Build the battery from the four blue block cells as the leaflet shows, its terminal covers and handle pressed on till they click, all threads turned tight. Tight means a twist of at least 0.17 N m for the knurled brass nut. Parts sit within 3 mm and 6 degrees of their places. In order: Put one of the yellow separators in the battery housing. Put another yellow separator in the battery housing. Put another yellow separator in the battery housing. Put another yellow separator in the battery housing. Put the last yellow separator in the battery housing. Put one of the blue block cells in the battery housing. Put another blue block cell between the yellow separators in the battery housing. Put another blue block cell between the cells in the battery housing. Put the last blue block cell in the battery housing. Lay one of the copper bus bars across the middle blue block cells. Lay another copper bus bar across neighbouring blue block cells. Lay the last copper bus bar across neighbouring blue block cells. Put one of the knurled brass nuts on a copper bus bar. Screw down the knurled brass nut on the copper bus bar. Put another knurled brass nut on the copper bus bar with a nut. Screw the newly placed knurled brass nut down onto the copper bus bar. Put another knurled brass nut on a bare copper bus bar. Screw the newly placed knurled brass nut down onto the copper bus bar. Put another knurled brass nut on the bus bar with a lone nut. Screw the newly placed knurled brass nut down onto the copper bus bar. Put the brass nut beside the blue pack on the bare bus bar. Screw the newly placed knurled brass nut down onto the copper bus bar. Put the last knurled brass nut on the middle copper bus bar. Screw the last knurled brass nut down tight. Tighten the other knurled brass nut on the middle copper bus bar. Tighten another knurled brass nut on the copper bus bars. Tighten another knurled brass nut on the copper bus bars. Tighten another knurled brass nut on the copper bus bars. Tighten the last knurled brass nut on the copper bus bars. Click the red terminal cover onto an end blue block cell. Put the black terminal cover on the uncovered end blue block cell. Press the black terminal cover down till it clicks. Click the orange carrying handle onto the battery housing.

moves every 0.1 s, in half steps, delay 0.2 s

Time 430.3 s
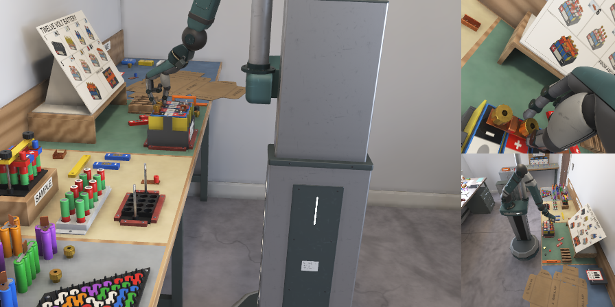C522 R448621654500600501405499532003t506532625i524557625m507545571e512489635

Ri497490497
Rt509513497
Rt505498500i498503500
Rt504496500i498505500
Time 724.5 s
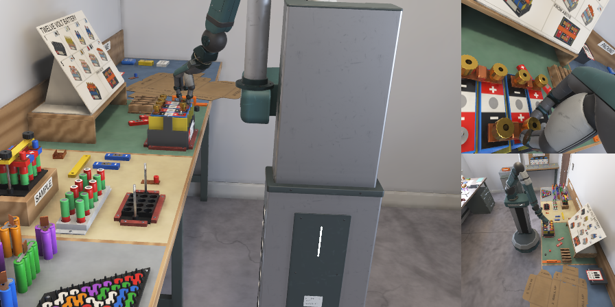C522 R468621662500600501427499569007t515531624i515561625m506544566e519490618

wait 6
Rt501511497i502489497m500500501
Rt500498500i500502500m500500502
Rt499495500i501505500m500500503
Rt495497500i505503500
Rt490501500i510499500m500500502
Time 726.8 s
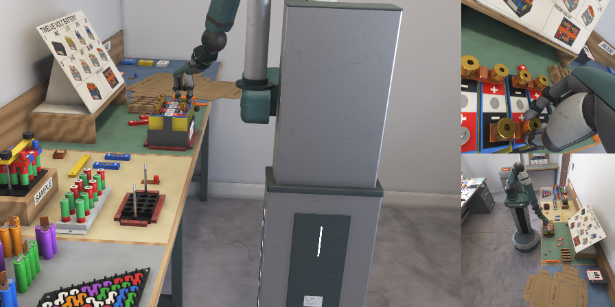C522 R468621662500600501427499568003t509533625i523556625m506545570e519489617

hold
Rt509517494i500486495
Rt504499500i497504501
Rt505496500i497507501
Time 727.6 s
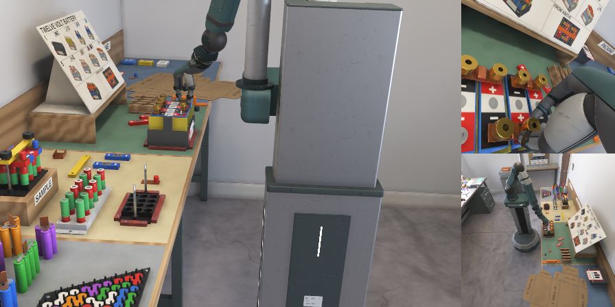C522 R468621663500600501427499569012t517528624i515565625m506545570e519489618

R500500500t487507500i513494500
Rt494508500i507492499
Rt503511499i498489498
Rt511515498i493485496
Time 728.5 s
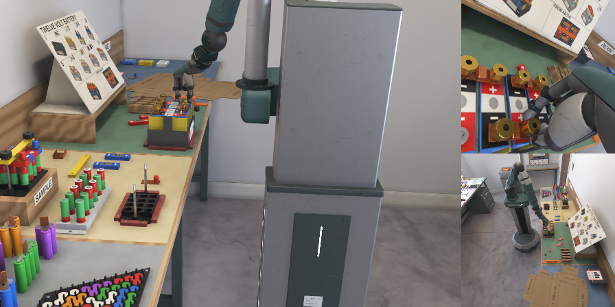C522 R468621662500600501427499569000t503536624i525555625m506545570e519489618

Rt515513495i495489494
Rt515514495i495488494
Rt516515495
hold
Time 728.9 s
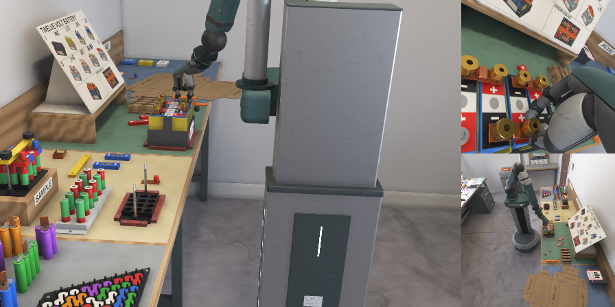C522 R467621662500600502427499568002t504534623i522557625m506545570e519490618

Ri499486495
Rt512497501i497505501
Rt513494501i498508501
Rt509496500
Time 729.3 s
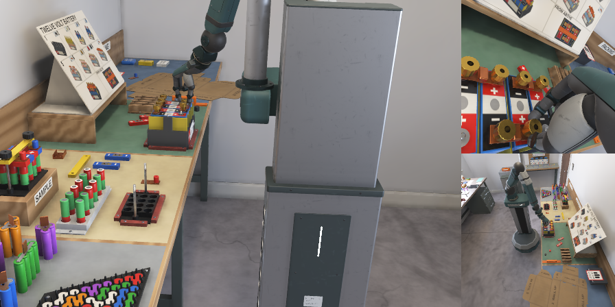C522 R467621662500600502427499568004t504532623i518558625m506545570e519490617

Rt496498500i505502500
Rt489502500i511498500
Rt486506500i513494499
Rt491507500i509493499
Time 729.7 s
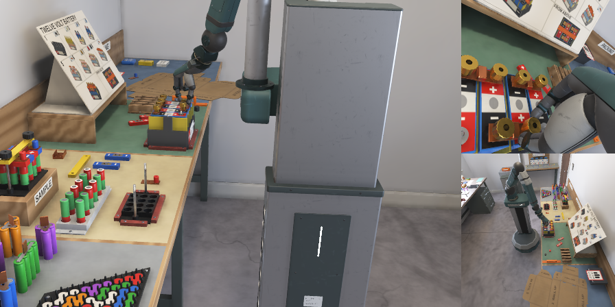C522 R468621662500600501427499569013t514527624i517566626m506545570e519489618

Rt499510500i501491499
Rt508514499i494487497
Rt512515497i492484495
Rt514510498i495489496
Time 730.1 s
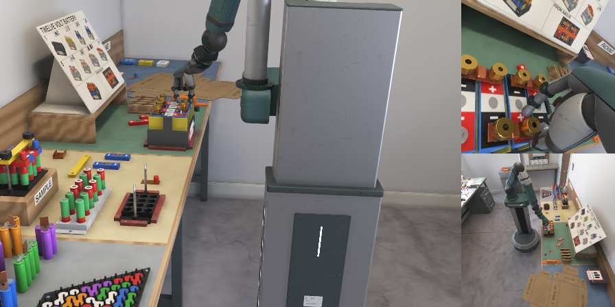C522 R468621662500600501427499569005t501533624i529559625m506545570e519489618

Ri496489496
Rt513511497i495489495
Rt513512496i494488494
Rt514513495
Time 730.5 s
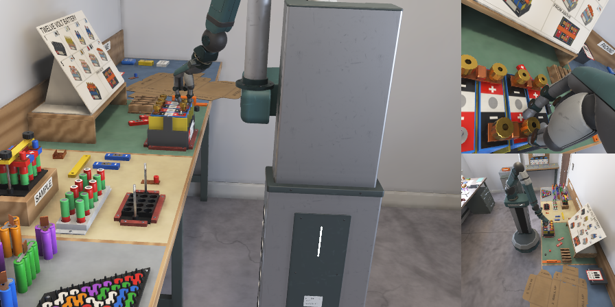C522 R468621662500600501427499569001t505535624i526556625m506545570e519489618

Rt515514495i496487494
Ri497487494
Rt514516495
Rt515517495
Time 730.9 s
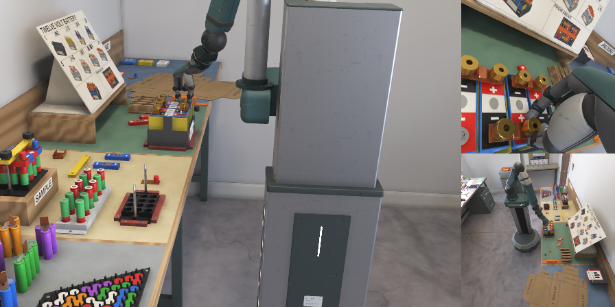C522 R468621662500600502427499569003t505533624i522558625m506545570e519490618

Rt511514496i499488496
Rt511504499i498497499
Rt511495500i497506500
Rt511495500i497507500
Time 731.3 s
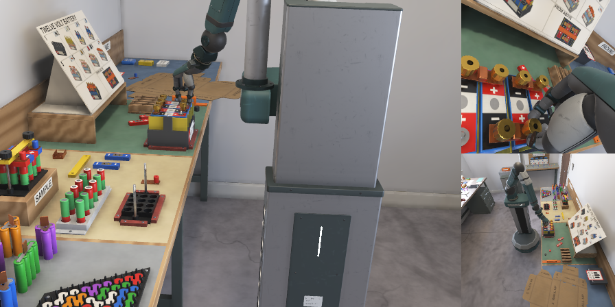C522 R467621662500600502427499568005t506532623i518559625m506545570e519490617

Ri498505500
Rt500498500
hold
Rt499500500
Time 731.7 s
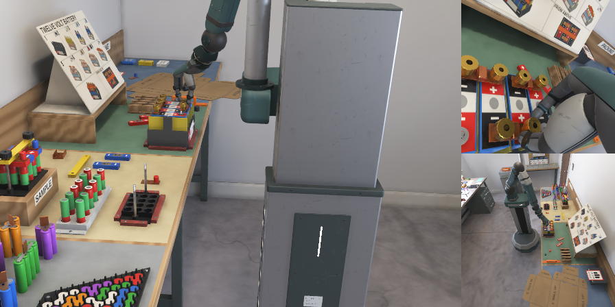C522 R468621662500600501427499569012t516528623i515565625m506545570e519489618

Rm500499501
Rt499500501i500501500m500499504
Rm500499504
R500500500501498499500t500499501i500502500
R500500500504490496500t500499500
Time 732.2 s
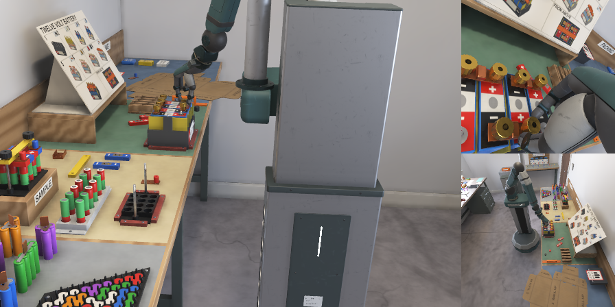C522 R468621662500600501427499569014t515527624i515566625m506544571e519489618

R499500499508484491500
R499500499505488494500
hold
hold
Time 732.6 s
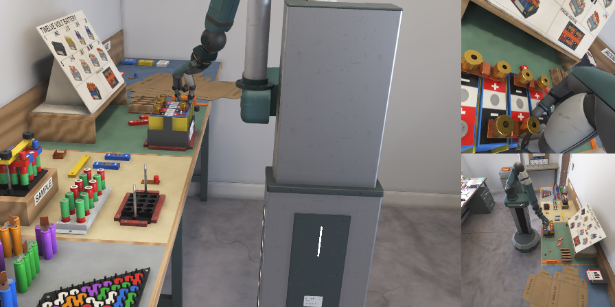C522 R468621663504600505422500563015t515526624i515568625m506544574e519489617

Rt500505500i500495500
hold
Ri500495500
Rt500504500i500495500
Rt500499500i500499500
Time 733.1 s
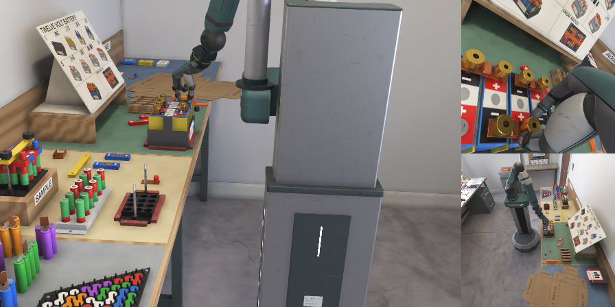C522 R468621662504600506422500563011t515529624i515565625m506544574e519490617

Rt500506498i501494498m500500499
Rt501512497i502488496m500500497
Rt502515495i503485495
Rm500500497
Rt501515496i502485495m500500497
Rm500500497
Rm500500497
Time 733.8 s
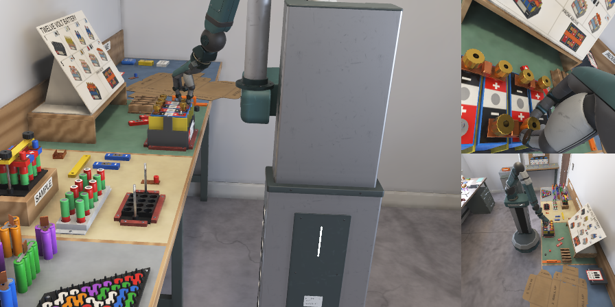C522 R468621662504600505422500563007t516531624i516562625m507544570e519490617

Rm500500497
hold
Rm500500497
hold
hold
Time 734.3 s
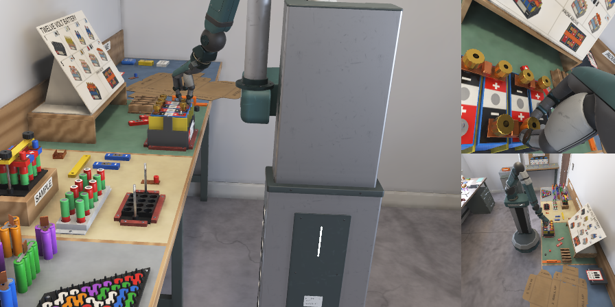C522 R468621662504600505422500563007t516531624i515562625m507544566e519490617

Rm500501498
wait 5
Rt501514496i502487496m500500501
Rt500500499i500500499m500500502
Rt499495500i500505500m500500503
Rt496496500i504504500
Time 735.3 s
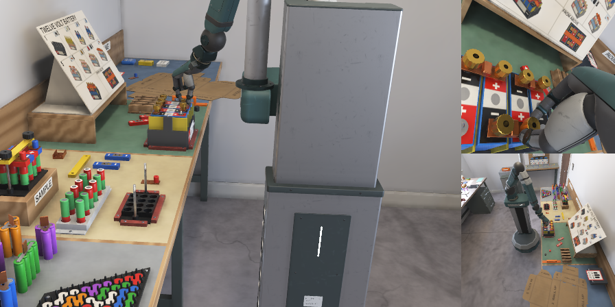C522 R468621662504600505422500563007t516531624i515562625m507545563e519490617

Rt491499500i509501500m500500502
Rt487504500i512496500m500500502
Rt489506500i511494500
Rt496508500i504492500m500500502
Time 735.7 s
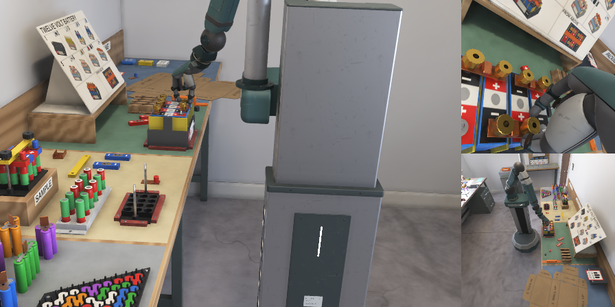C522 R468621662504600505422500563013t509528624i522566625m507545566e519490617

Rt505512499i497488497
Rt511516498i492484495
Rt514511498i494489496
hold
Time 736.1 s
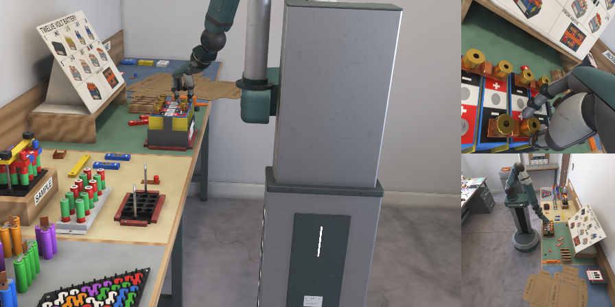C522 R468621662504600505422500563000t503535624i527556624m507545568e519489617

Rt514512497
Rt513513496i495489495m500500501
Rt513514495
Rt514515495i495488494
Rt514516494i496487494
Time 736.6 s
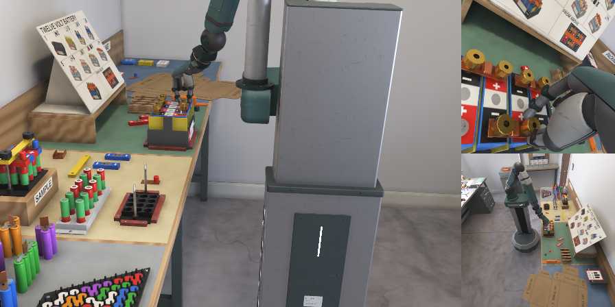C522 R468621662504600505422500563002t506534625i525557625m507545569e519489617

R501498501i496487494
hold
Rt510499501i496503501
Rt510497501i498505501
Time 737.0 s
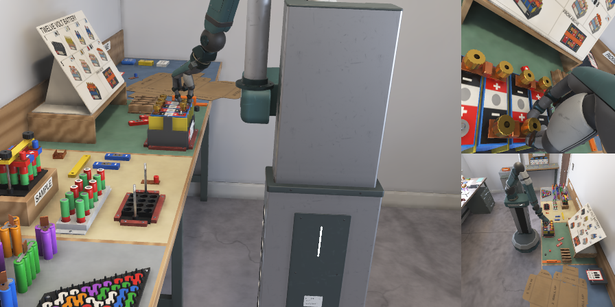C522 R467621662504600506422500562005t507532624i519559625m507545569e519490617

Rt509496500i498507500
Rt501498499i500504499
Rt493499500i506502500
Rt487503500i511497500
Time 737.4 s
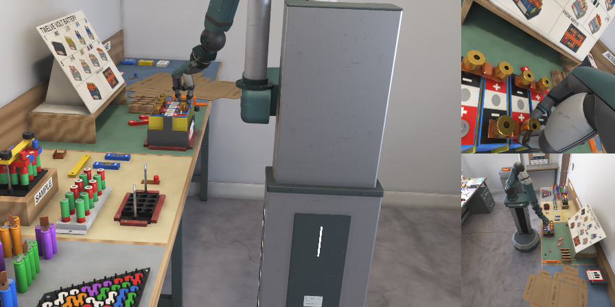C522 R468621662504600506422500562011t516529625i515564625m507545569e519489617

Rt486506500i513494500
Rt492508500i508493500
Rt501511499i500490498
Rt510514498i494486496
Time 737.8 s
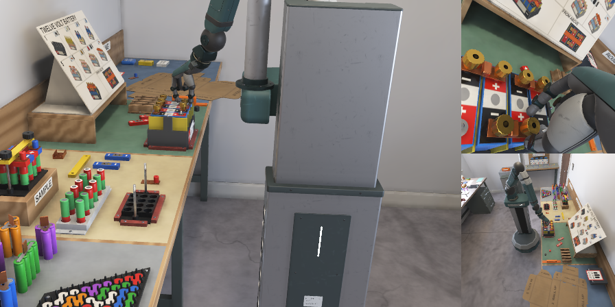C522 R468621662504600505422500563010t504530624i526563625m507545569e519489617

Rt513516497i493484495
Rt514511498i495489496
Ri495489496
Rt514512497i494490495
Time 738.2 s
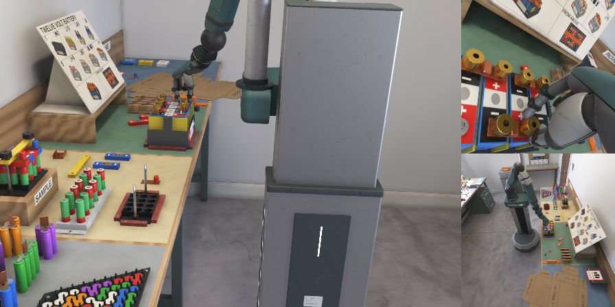C522 R468621662504600505422500563000t504536625i527556625m507545569e519489617

Rt513513496
Rt514515495i495488494
Rt514516494i496487494
Ri496487494
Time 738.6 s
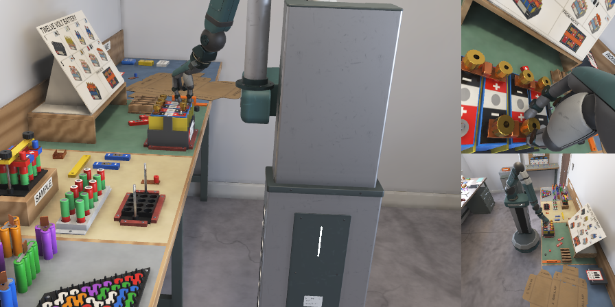C522 R468621662504600506422500563003t506533625i523558625m507545569e519489617

Rt514517494
Ri499486495
Rt510498500i497504500
Rt510495500i497507500
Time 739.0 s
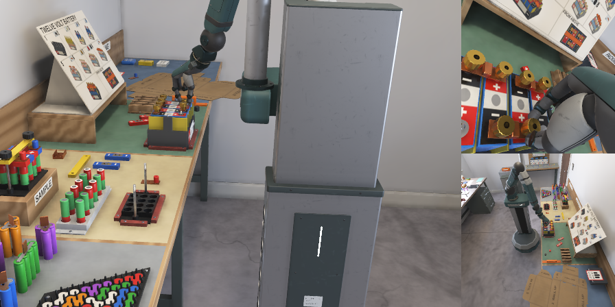C522 R467621662504600506422500562005t507532624i518559625m507545569e519490617

Rt508496500
Rt497498500i503503500
Rt489501500i510499500
Rt486505500i514495500
